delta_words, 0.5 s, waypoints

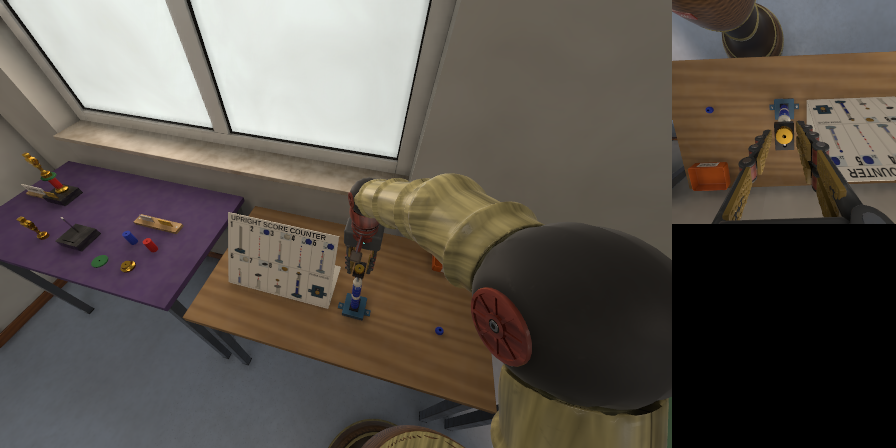R 70 674 409, 0 100 0, -97 0 26, 39. Camera 991, 0 76 64, 100 0 0

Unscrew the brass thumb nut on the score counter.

R down 3 close 20
